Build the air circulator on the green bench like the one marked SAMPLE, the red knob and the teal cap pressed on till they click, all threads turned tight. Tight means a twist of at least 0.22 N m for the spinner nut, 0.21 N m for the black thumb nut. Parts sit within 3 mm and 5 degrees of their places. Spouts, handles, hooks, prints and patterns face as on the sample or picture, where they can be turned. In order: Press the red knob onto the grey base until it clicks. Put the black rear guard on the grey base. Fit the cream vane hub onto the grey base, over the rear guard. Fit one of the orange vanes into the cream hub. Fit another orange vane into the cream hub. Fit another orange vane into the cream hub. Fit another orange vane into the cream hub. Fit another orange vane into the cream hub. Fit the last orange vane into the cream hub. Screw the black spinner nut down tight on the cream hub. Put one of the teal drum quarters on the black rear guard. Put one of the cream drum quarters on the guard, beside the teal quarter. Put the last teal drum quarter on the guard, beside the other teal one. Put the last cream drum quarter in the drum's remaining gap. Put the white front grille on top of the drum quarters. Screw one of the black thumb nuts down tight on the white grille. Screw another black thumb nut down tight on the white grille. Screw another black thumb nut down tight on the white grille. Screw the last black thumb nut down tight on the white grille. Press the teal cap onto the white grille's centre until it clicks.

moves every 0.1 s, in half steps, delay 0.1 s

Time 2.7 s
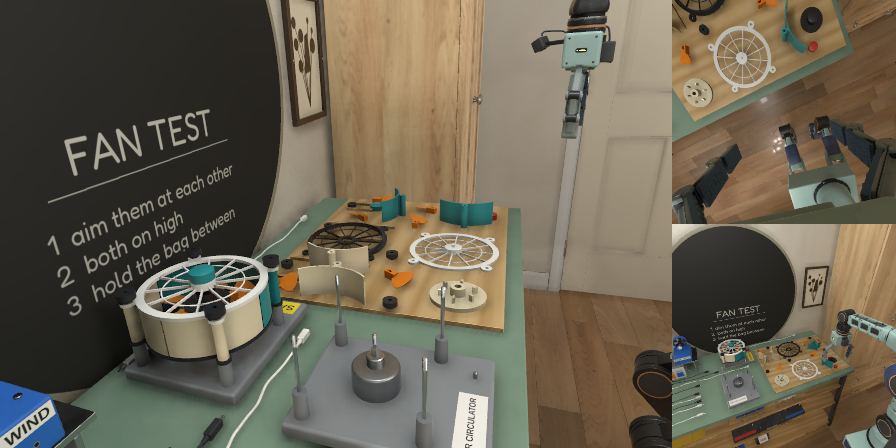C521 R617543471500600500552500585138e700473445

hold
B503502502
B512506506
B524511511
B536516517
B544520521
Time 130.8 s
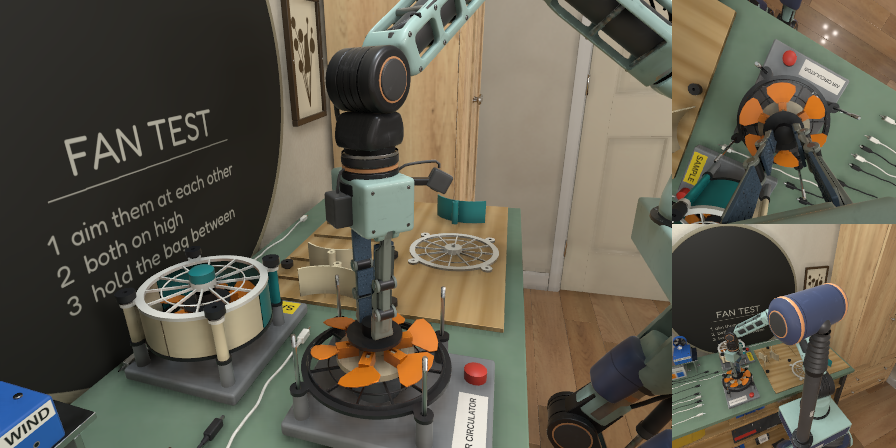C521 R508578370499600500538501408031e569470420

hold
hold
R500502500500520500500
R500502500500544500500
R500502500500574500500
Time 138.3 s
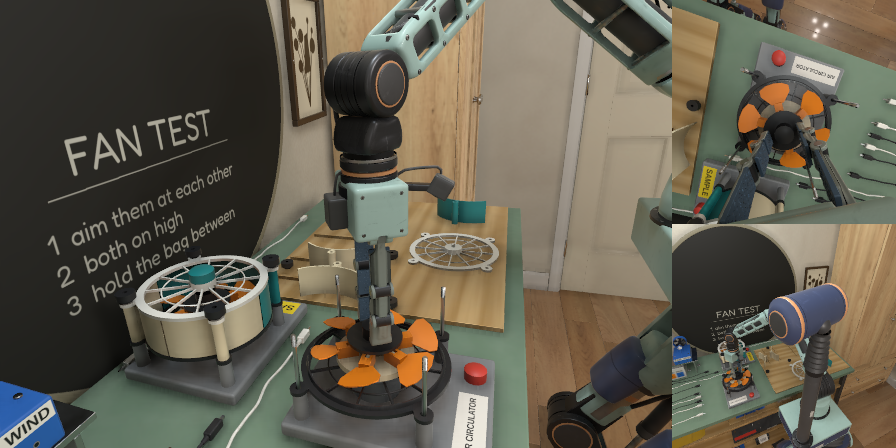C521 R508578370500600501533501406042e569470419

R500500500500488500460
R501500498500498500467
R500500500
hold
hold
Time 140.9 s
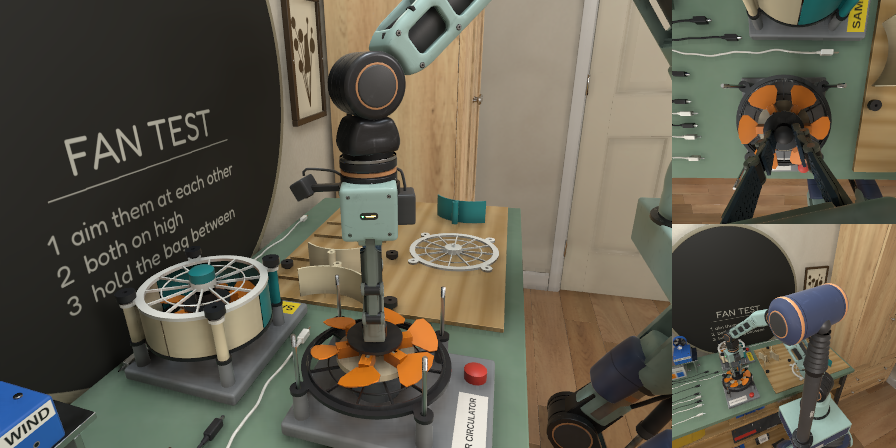C521 R508578369500600500541500591030e578459387

R500502500500614500500
R500502500501614498500
R500502500501616498500
R500502500500614500500
R500502500503614499500
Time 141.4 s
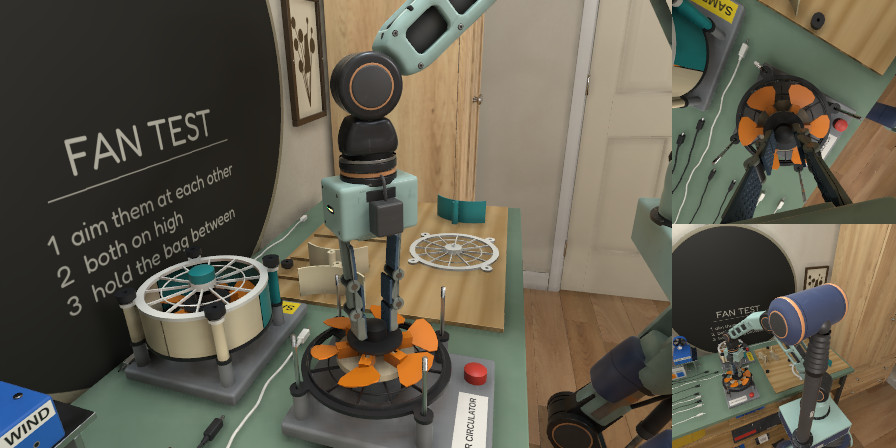C521 R508578369500600499599500516030e580460379

R500502500501614498500
R500502500500616500500
R500502500500614500500
R500502500501616498500
R500502500501610498500
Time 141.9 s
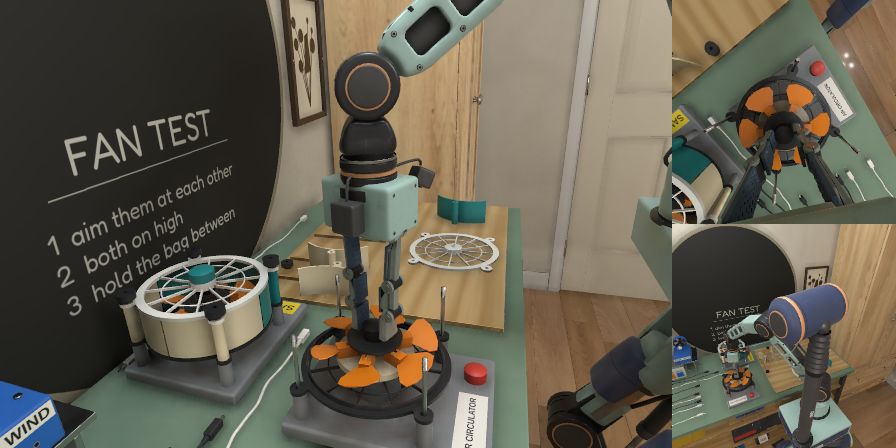C521 R508578369500600499560500420030e582462370

R500502500500596500500
R500502500500572500500
R500502500500538500500e502508480
hold
hold
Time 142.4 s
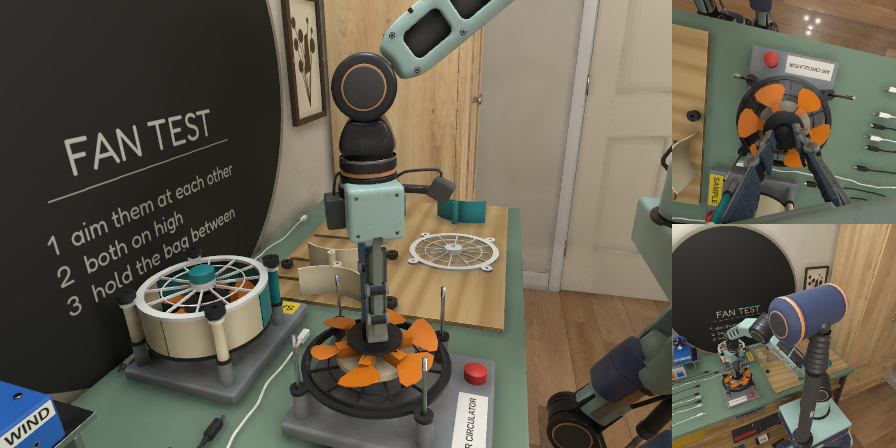C521 R508578369500600499509499400030e583463364

hold
R500502500500500500514
hold
hold
hold
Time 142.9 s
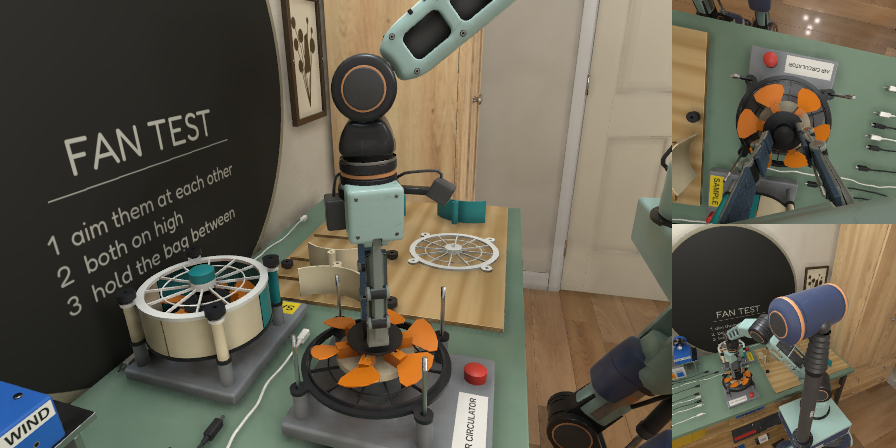C521 R508578369500600499509499400044e583464364

R500500500500488500500
R500500500500470500500
R500500500500442500500
R500500500500412500500
R500498500500392500500
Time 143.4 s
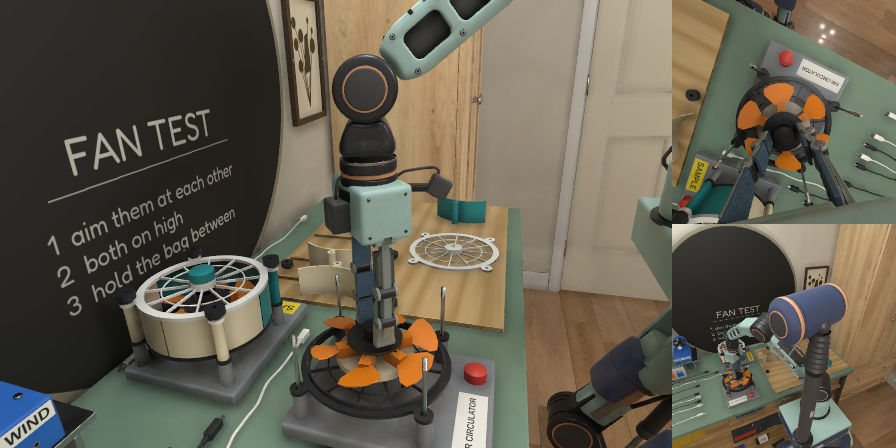C521 R508578369500600500559500419044e582462368

R500498500500388500500
R500500500500386500500
R500500500500384500500
R500500500498384499500
R500500500498388499500
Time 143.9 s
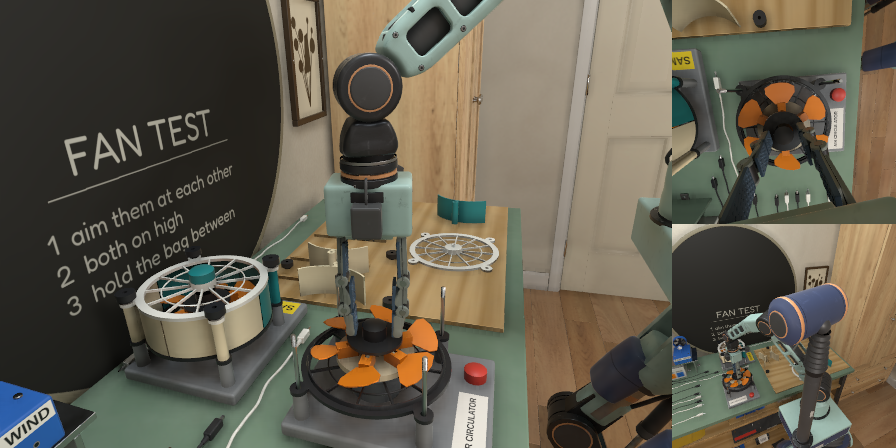C521 R508578369500600500600500505044e580460377

R500500500500386500500
R500500500500384500500
R500500500500384500500
R499500502498384499500
R500500500498386499500
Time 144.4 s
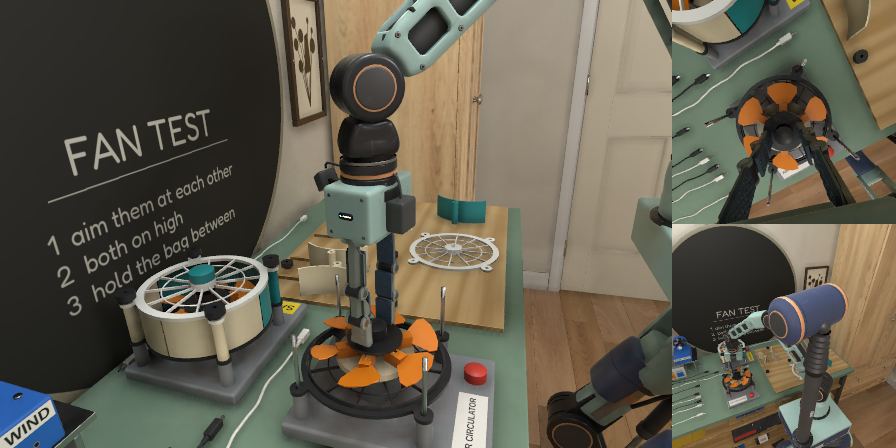C521 R508578369500600500540500591044e578460386

R500500500500388500500
R501500498500386500500
R500500500500386500500
R499500502500386500500
R500500500500384500500
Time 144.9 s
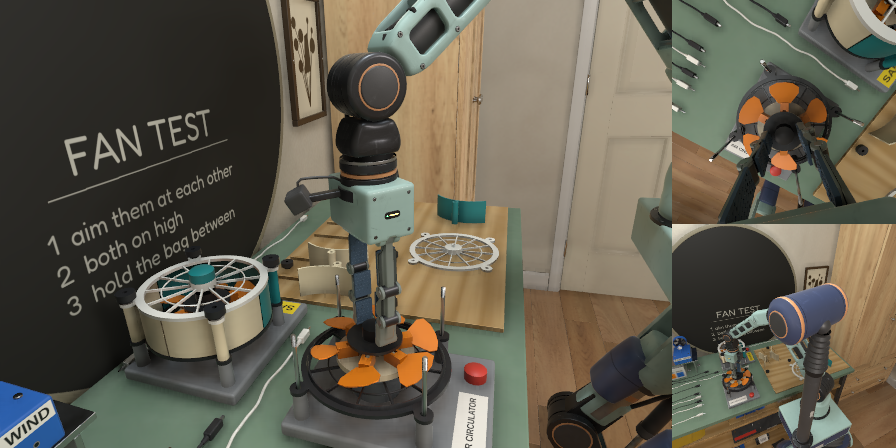C521 R508578370500600501438499578044e576460394

R500500500498384499500
R500502500498384499500
R500500500500386500500
R500500500500386500500
R500500500500384500500
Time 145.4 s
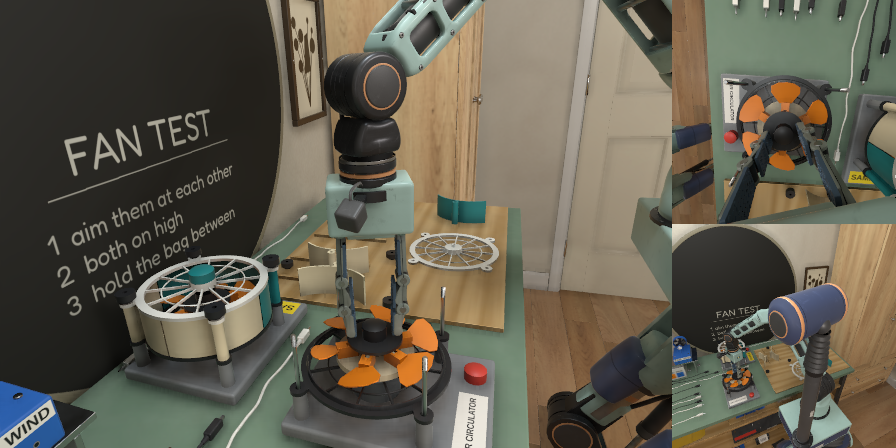C521 R508579370500600501405501470044e573462403

R500500500500386500500
R502500501500384500500
R500502500500384500500
R500500500500386500500
R500500500498386499500
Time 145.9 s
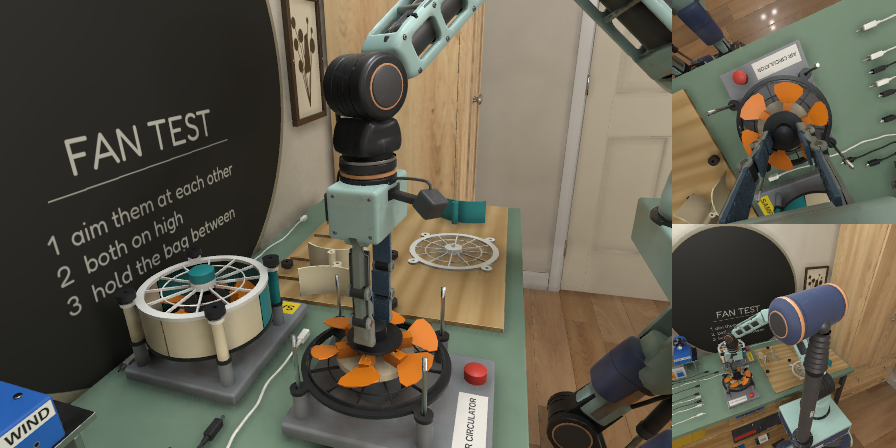C521 R508579370500600501484501401044e571466412

R500500500498400499500
R499500502500422500500
R500500500499450502460
R501500498500478500460
R500500500500496500460
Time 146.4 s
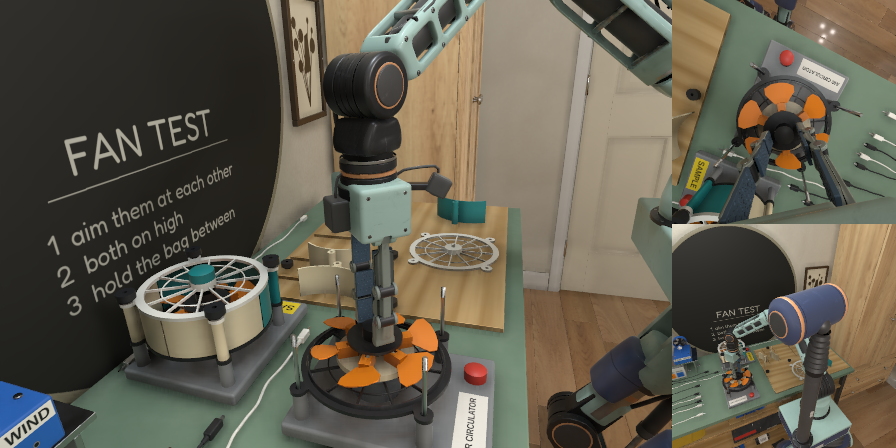C521 R508579370500600501535501406035e569470418

R500500500500500500465
hold
hold
hold
hold
R500500500500522500500
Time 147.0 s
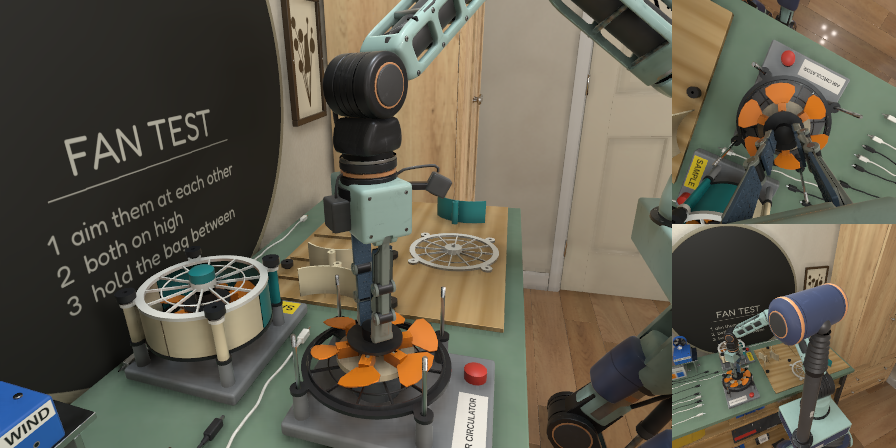C521 R508579370500600501536501407030e569470418

R500500500500546500500
R500500500500574500500
R500502500500600500500
R500502500500612500500
R500502500500616500500
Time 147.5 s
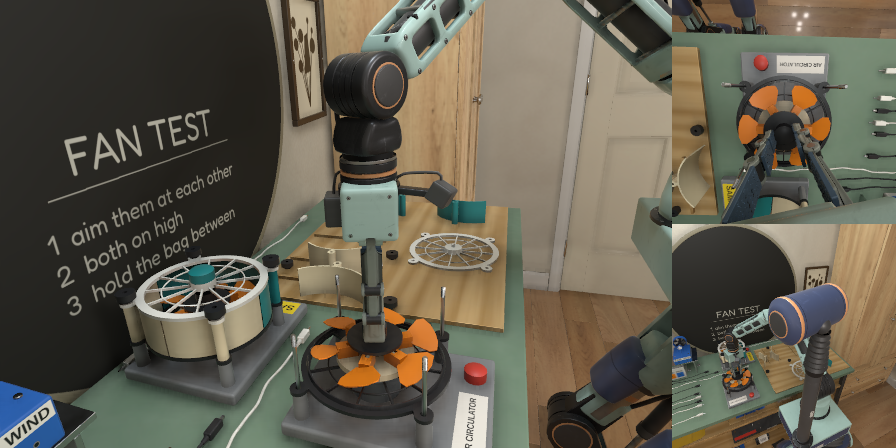C521 R508579370500600501472501404030e571466411

R500502500500616500500
R500502500500614500500
R500502500500614500500
R500502500500616500500
R501502498503616499500
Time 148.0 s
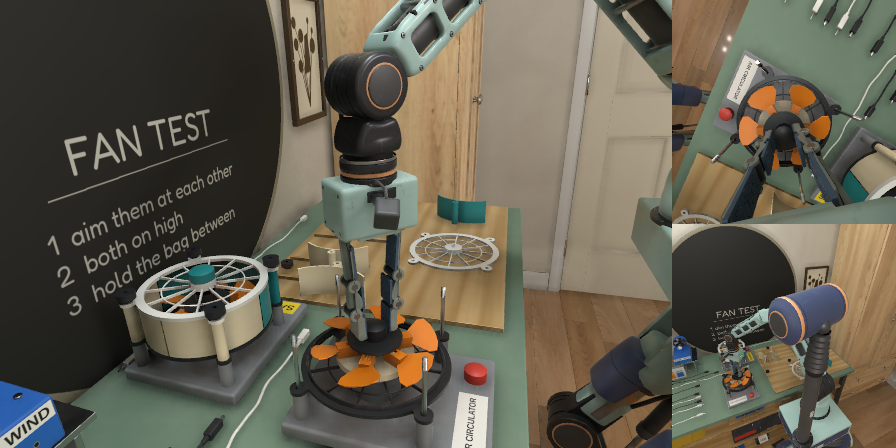C521 R508578370500600500402500482030e574462402

R501502498503614499500
R501502498500614500500
R500502500500616500500
R500502500500614500500
R501502498500616500500
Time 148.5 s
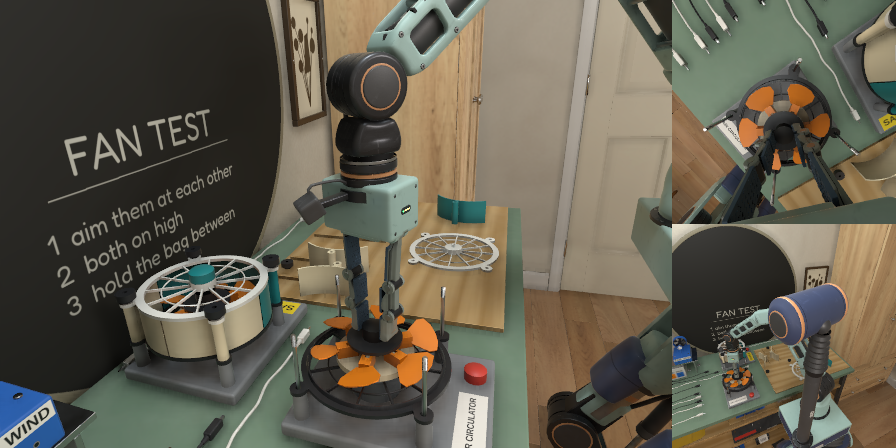C521 R508578370500600500440500580030e576460393

R501502498500612500500
R501502498500614500500
R500502500500616500500
R500502500500614500500
R500502500500614500500
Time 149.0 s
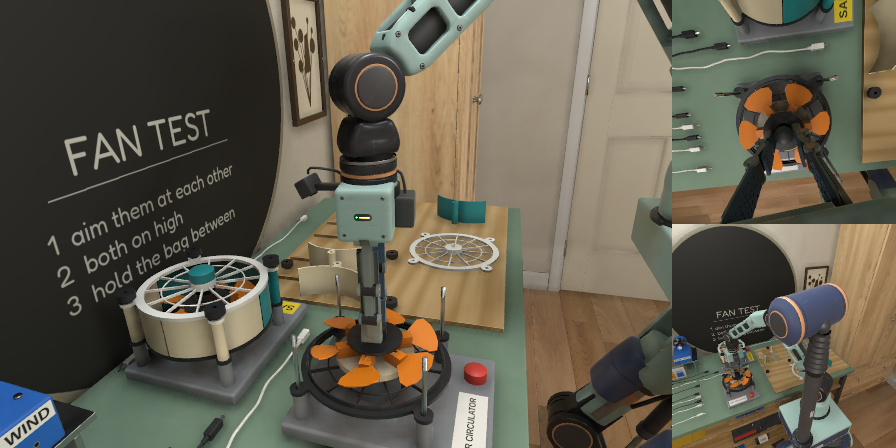C521 R508578369500600500543500590030e579460384

R500502500500614500500
R500502500500614500500
R500502500500616500500
R500502500500616500500
R500502500501614498500
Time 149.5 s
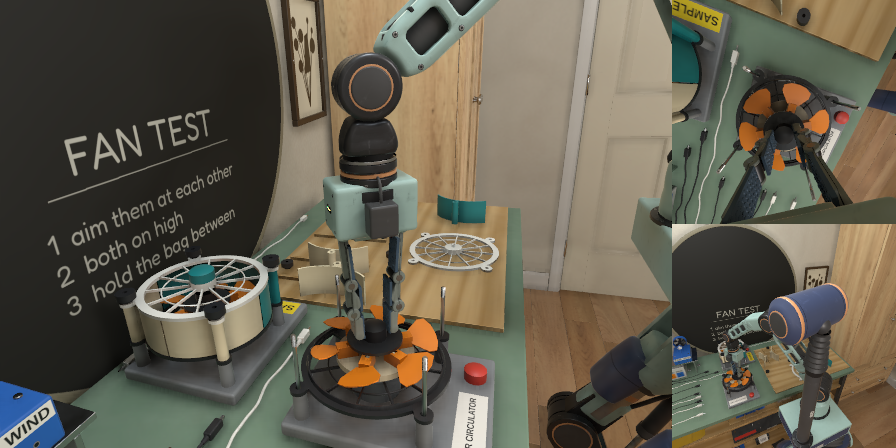C521 R508578369500600500600500491030e580460376

R500502500501614498500
R500502500501616498500
R500502500501616498500
R500502500501612498500
R500502500500592500500
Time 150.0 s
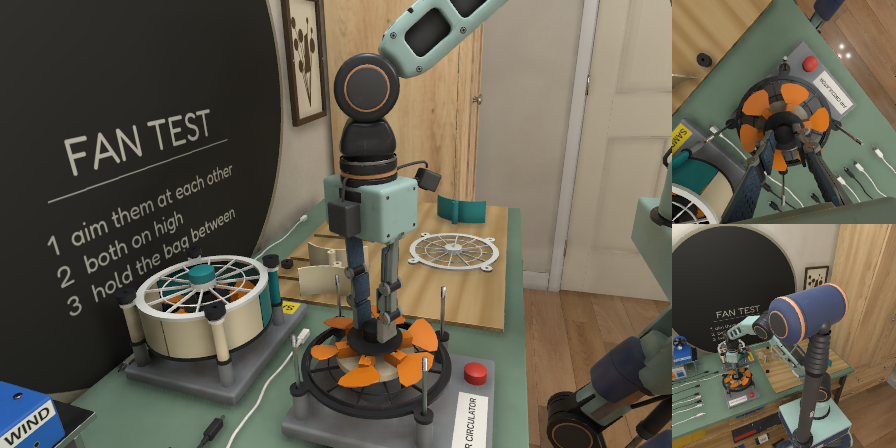C521 R508578369500600499548500412030e582463367

R500502500500570500500e504512470
R500502500500538500500
R500502500500512500500
hold
hold
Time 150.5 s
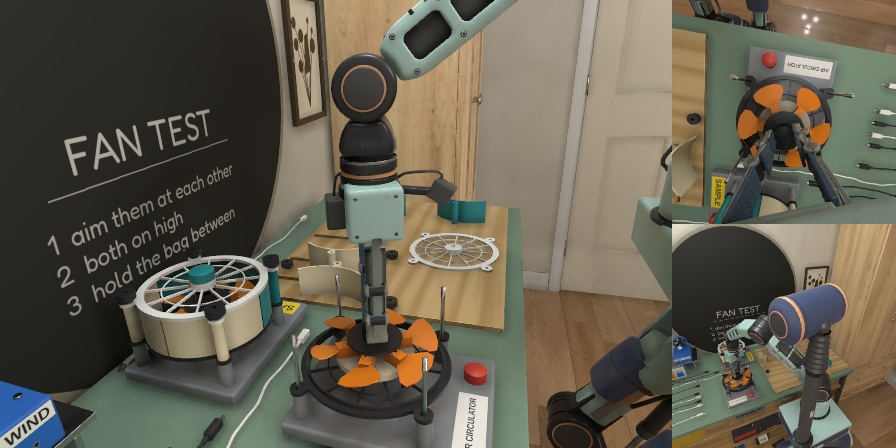C521 R508578369500600499506499400030e583464363

R500502500500500500514
hold
hold
hold
hold
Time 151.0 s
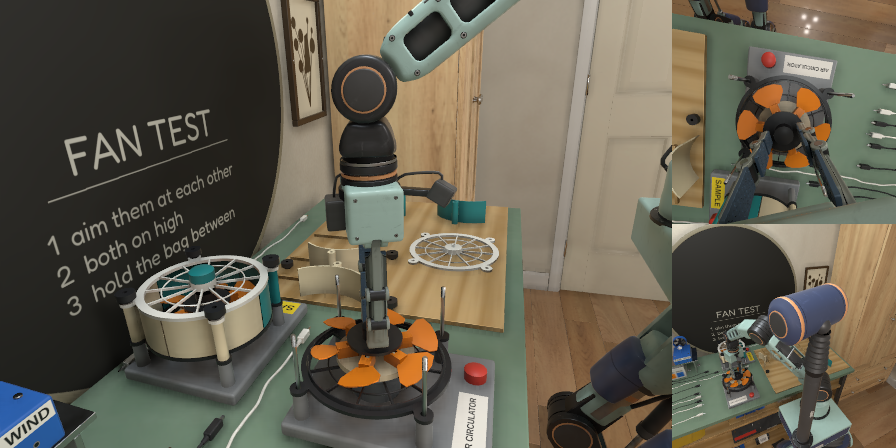C521 R508579369500600499506499400044e583464363

hold
R500500500500490500500
R500500500500470500500
R500500500500442500500
R500500500500412500500
R500500500500394500500
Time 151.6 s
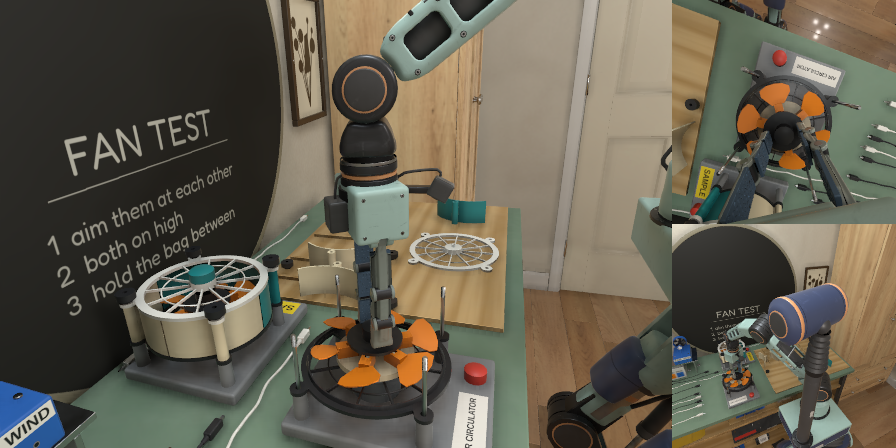C521 R508579369500600500538500407044e582463367

R500500500500386500500
R500500500500384500500
R500500500500384500500
R500498500500386500500
R500500500498386499500
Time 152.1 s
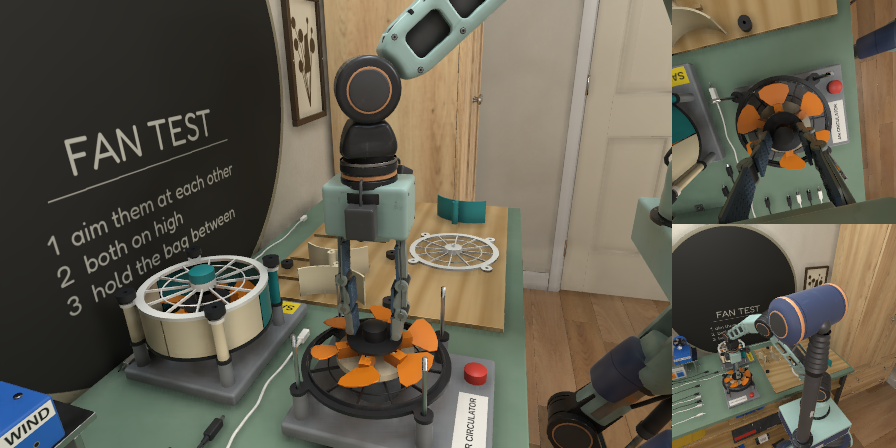C521 R508579369500600500600500501044e581460376

R500500500498384499500
R500500500500386500500
R500500500500388500500
R500500500500386500500
R500500500500386500500
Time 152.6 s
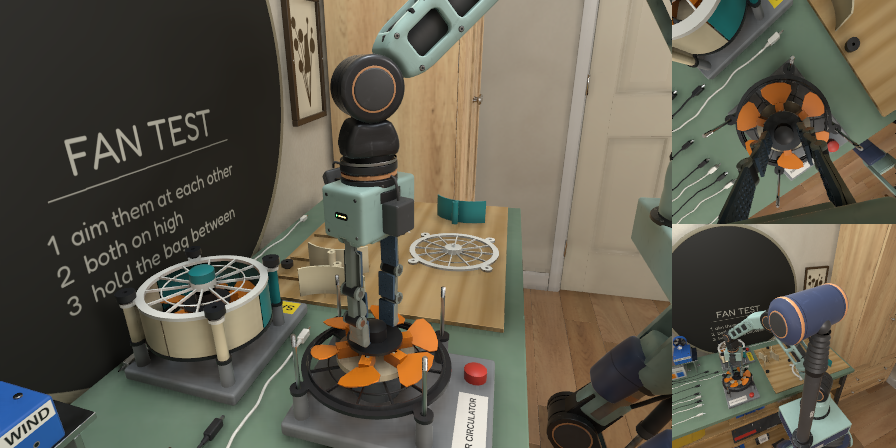C521 R508579369500600500544500590044e578460385

R500500500500386500500
R500500500500384500500
R500500500498386499500
R500500500498388499500
R500500500500386500500
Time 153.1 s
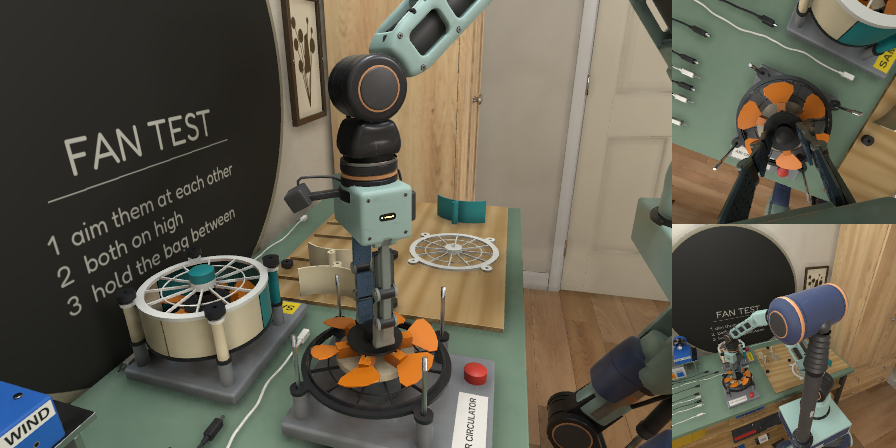C521 R508579369500600500449500586044e576460393

R500500500500384500500
R500500500500384500500
R500500500500384500500
R500500500500386500500
R500500500500386500500
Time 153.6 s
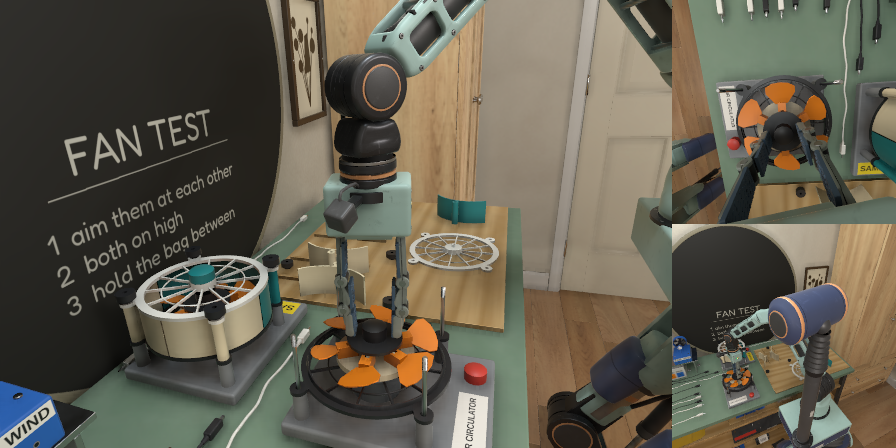C521 R508579369500600501401500483044e574462402

R500502500500384500500
R500500500500386500500
R500500500500384500500
R500500500498384499500e491514530
R500500500498386499500
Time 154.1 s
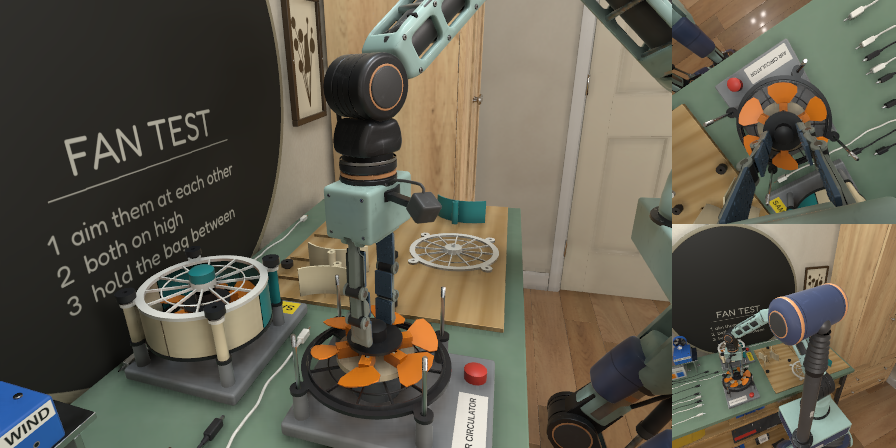C521 R508579370500600501470501405044e571466411

R500500500500396500500
R500500500500418500500
R500502500500450500460
R500500500499480502460
R502500501500496500460
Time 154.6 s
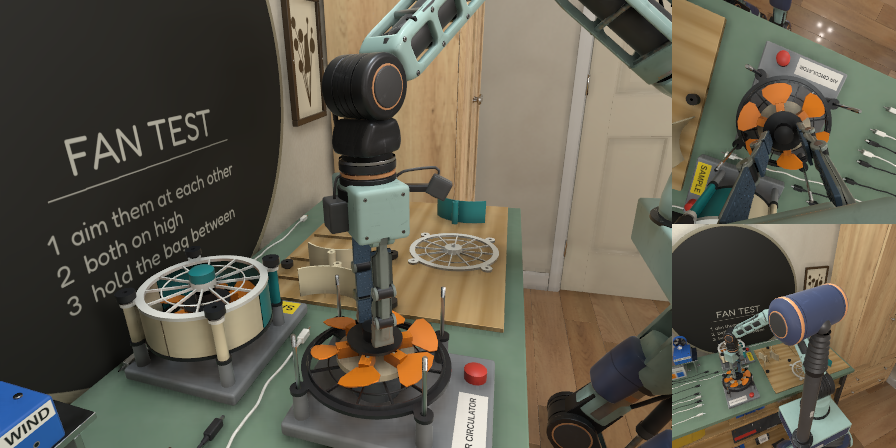C521 R508579370500600501533501406032e569469416

R500500500500500500468
hold
hold
hold
hold
R500500500500520500500
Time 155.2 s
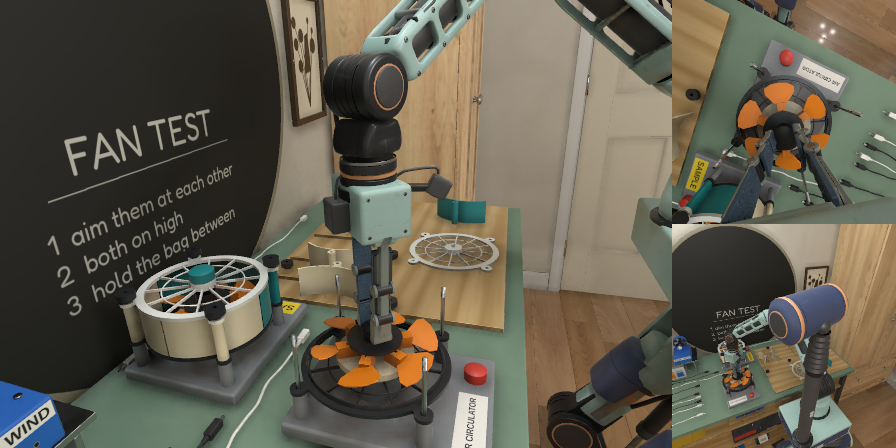C521 R508579370500600501533501406031e569469416

R500500500500544500500
R500500500500574500500
R500500500500600500500
R500500500500612500500
R500500500500614500500
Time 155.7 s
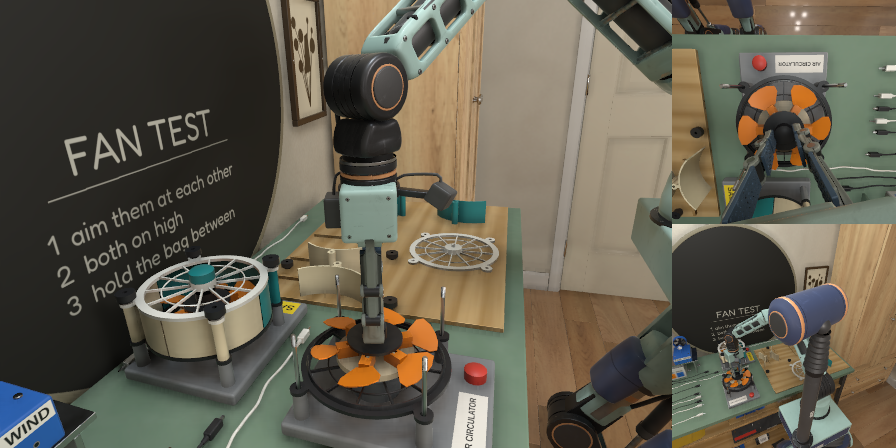C521 R508579370500600501469501405031e572465409

R500500500500614500500
R501500498500616500500
R501500498500614500500
R501500498500616500500
R501500498501614498500
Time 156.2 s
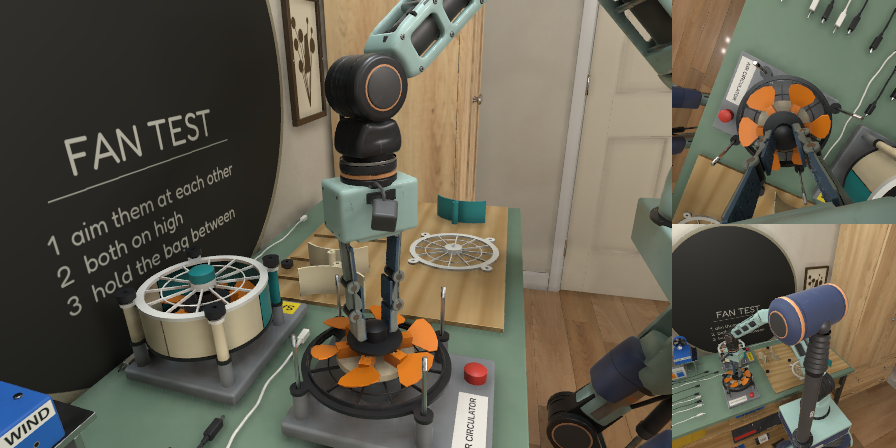C521 R508579370500600500401500484031e574462400

R501500498501614498500
R501500498501614498500
R501500498501616498500
R501502498501614498500
R501502498500614500500
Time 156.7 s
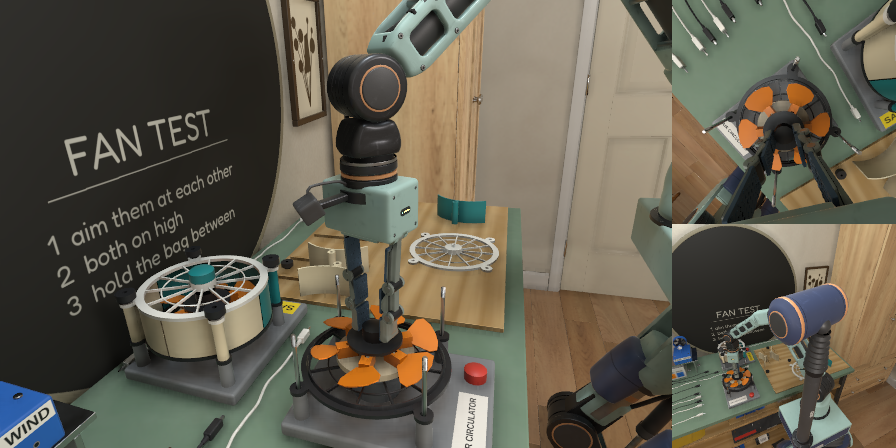C521 R508579370500600500450500586031e577460391

R501502498500616500500
R500502500500614500500
R500502500500616500500
R500502500500616500500
R500502500500616500500
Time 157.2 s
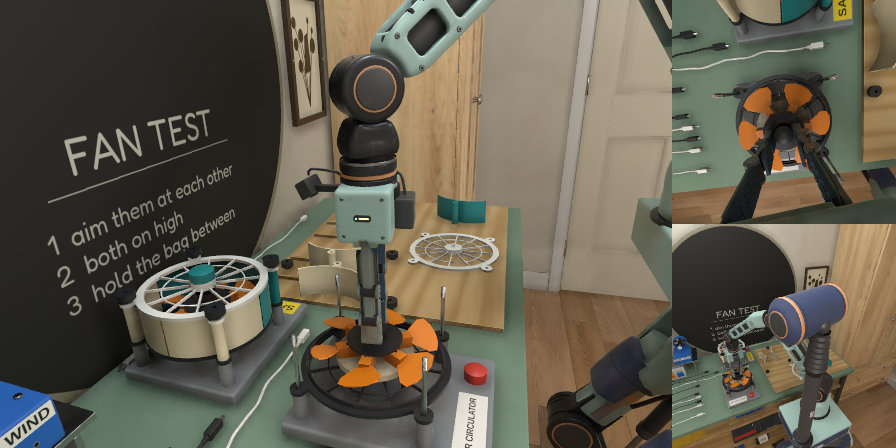C521 R508579369500600500555500584031e579460383

R500502500501614498500
R500502500501616498500
R500502500503614499500
R500502500503616499500
R500502500501614498500
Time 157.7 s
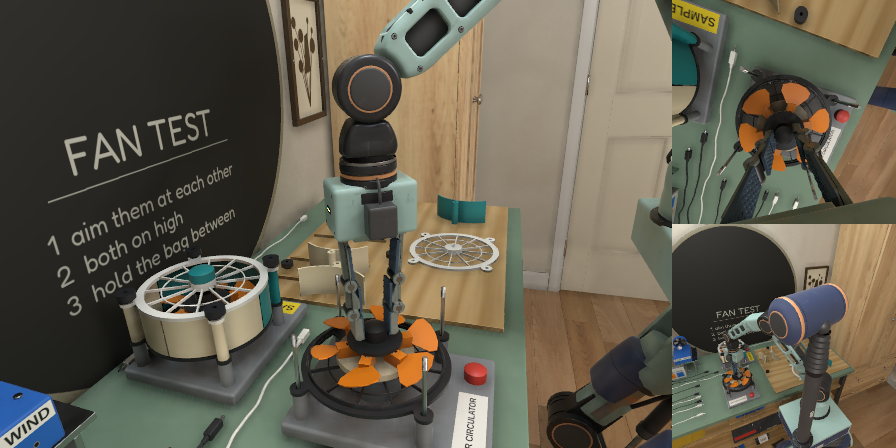C521 R508579369500600500600500500031e581461375

R500502500500614500500
R500502500500614500500
R500502500501616498500
R500502500501614498500
R500502500500598500500
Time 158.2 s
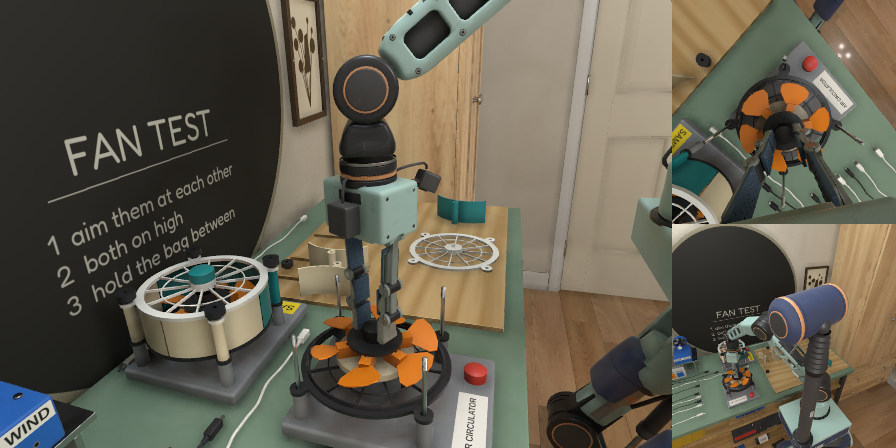C521 R508579369500600500547499412031e582463366

R500500500500574500500e507510469
R502500501500542500500
hold
hold
R503500499501504498513
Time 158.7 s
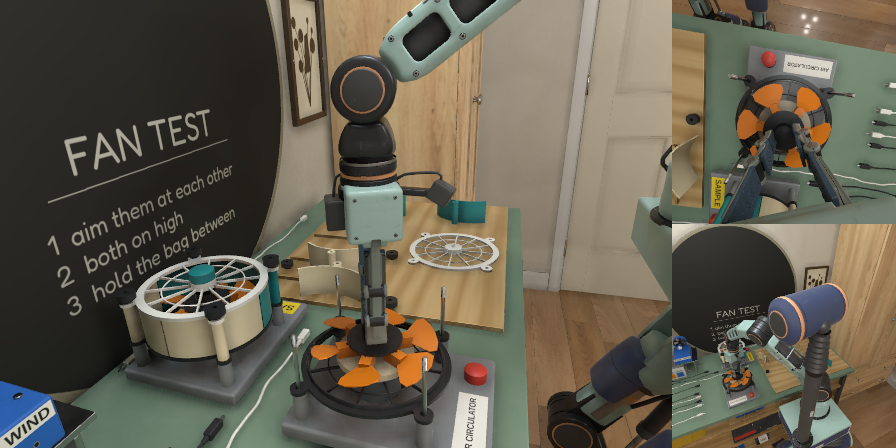C521 R508579369500600499506499400030e583465362

hold
R500500500
hold
R499498502
R500486500e508500491
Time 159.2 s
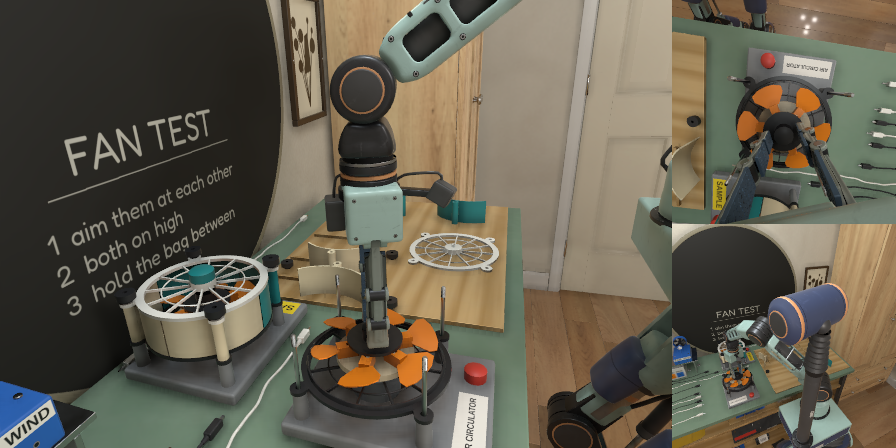C521 R508579369500600500504500400044e583465361

R499472502500500500494e515498486
R503464511500498500500e515490498
R504462528500494500500
R511468560500490500500
R516476589500484500500
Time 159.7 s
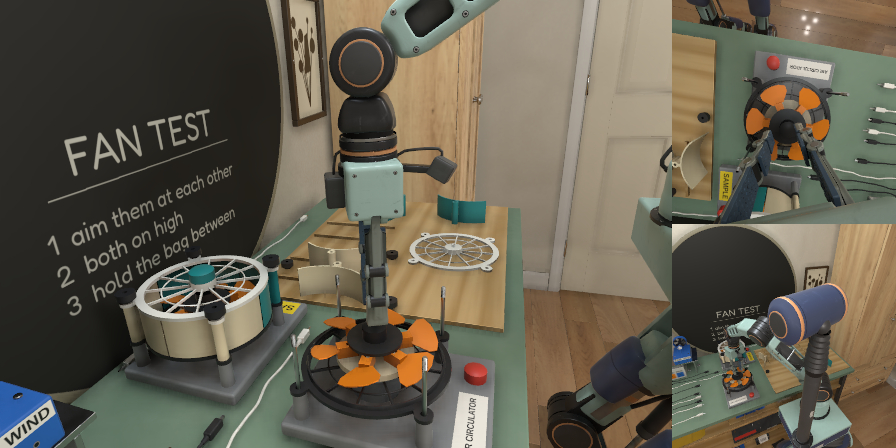C521 R509571374500600499507499400037e587461363

R517482604500480500500
R518488606500480500500
R519494607501480498500
R521494608501480498500
R520496610501480498500
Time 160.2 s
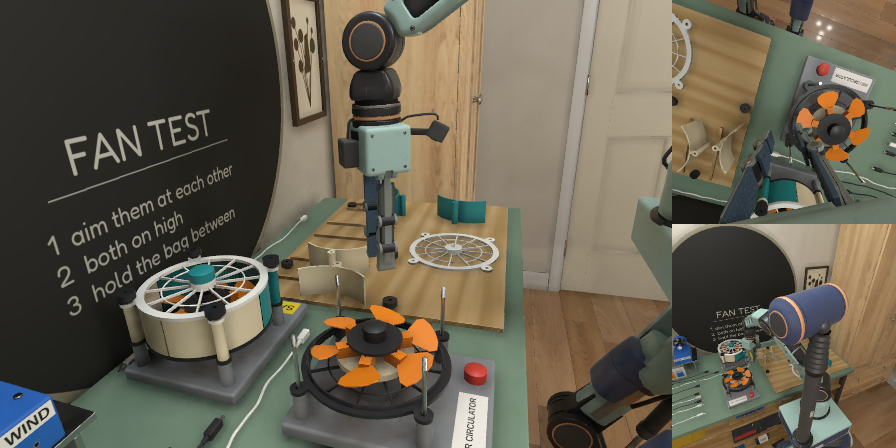C521 R514567402500600499526499403037e587456378

R519498607500480500500
R520500610502480501500
R521500608502480501500
R521502608501478498500
R518502606501480498500
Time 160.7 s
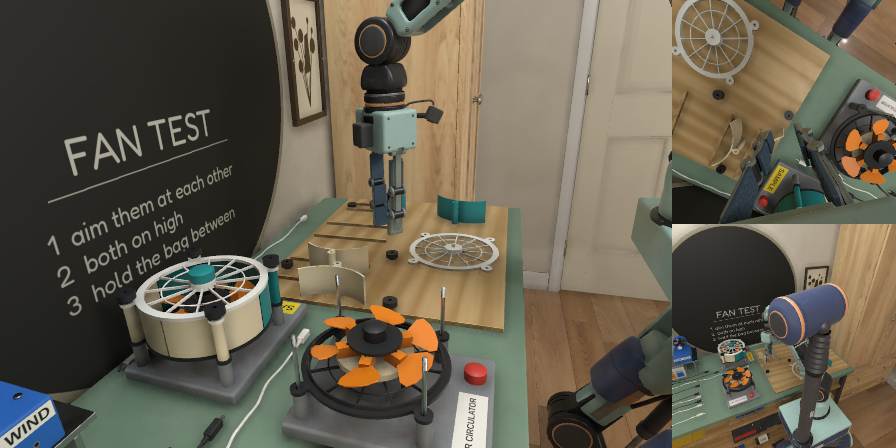C521 R521567435500600499546499411037e583455391

R518504609502480501500
R520504610502480501500
R520506606500480500500
R519506607500480500500
R519506607502480501500
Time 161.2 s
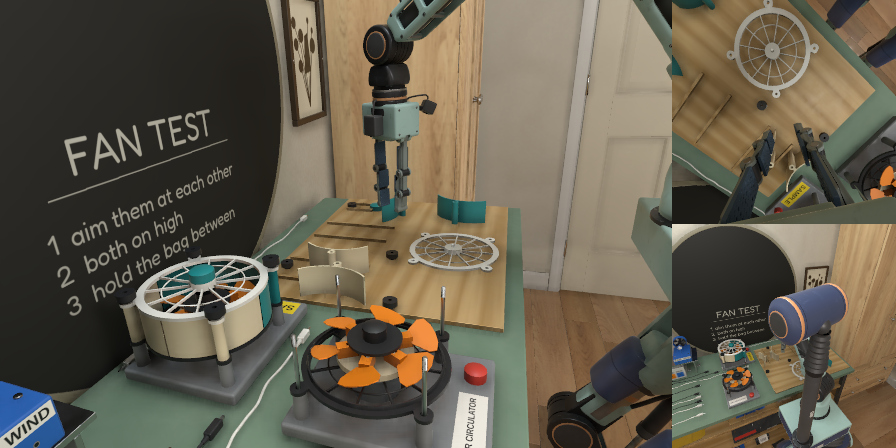C521 R526568462500600499561499420038e578459407

R519508607502480501500
R521510608500480500500
R519510607500480500500
R519510605502480501500
R519512605502480501500e489540565
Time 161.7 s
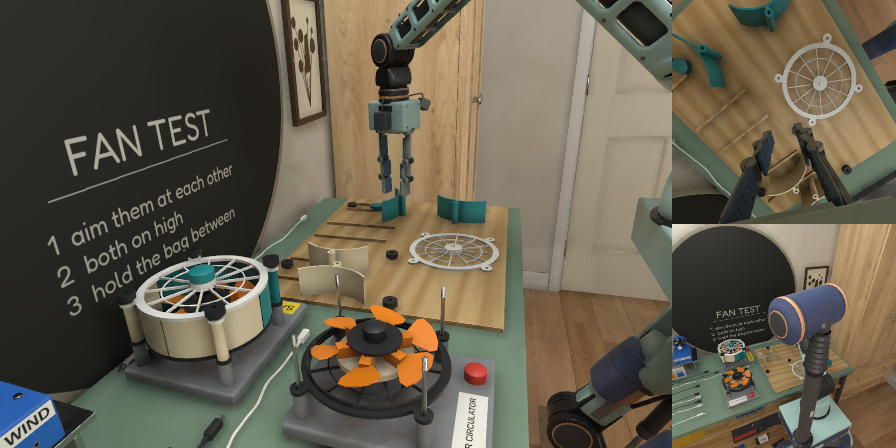C521 R532570492500600499575499434037e574467427

R519514607502480501500
R519516607502480501500
R522516607502482501500
R520518606502482501500
R519524605502480501500
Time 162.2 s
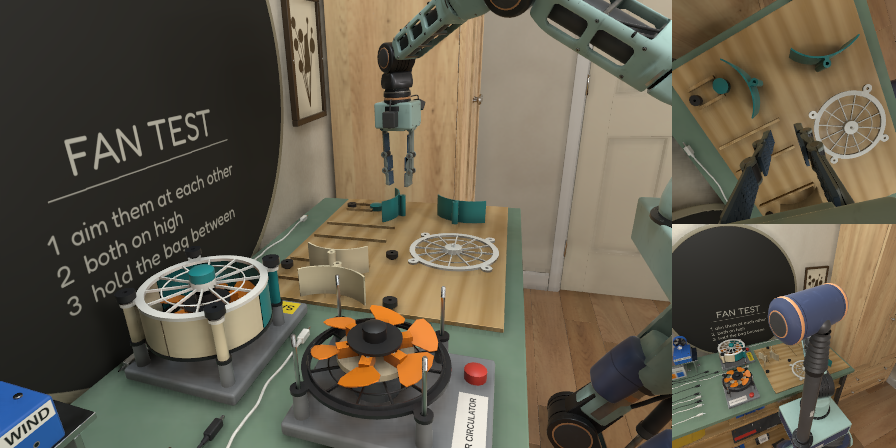C521 R538574522501600500586499449037e574483449

R518530597502482501500
R513534571502486501500
R507534546502490501500
R501528522
R500520507
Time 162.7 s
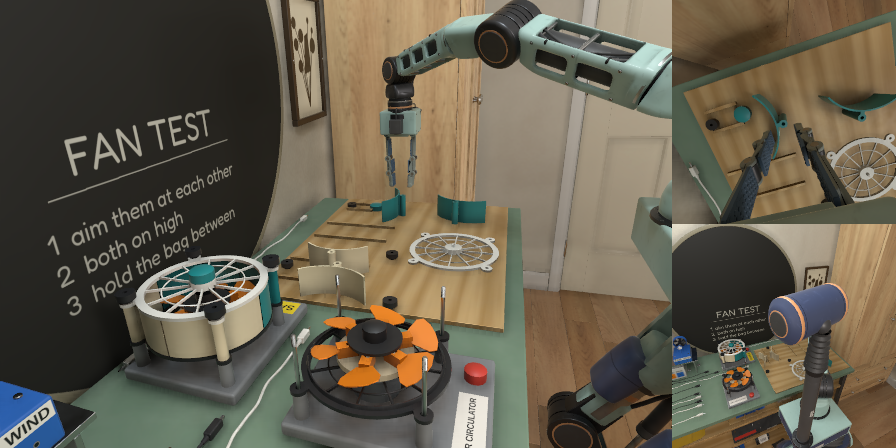C521 R541582542501600500592499461038e578500464

R499512502
R498506499
hold
hold
hold
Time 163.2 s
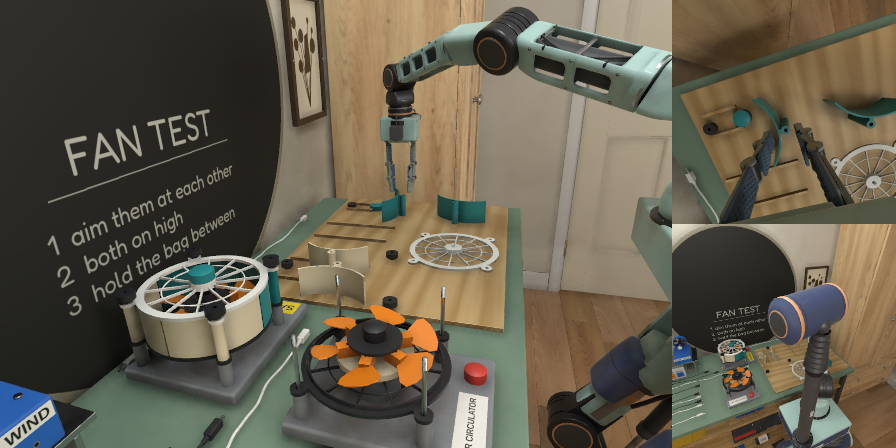C521 R541585542501600501592500461037e578500464

hold
R500514500
R500528500
R500532500
R500526500
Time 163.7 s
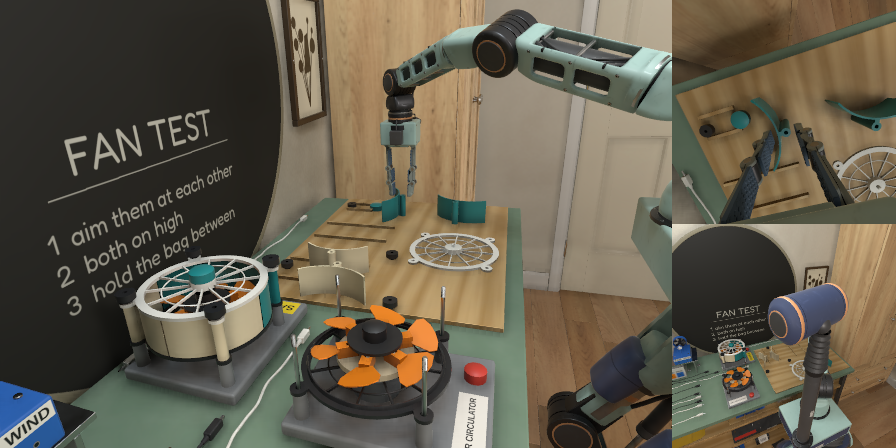C521 R541589542501600501592500461038e578502464

R500518500
R500510500
hold
R500500500
R500500500499500502462
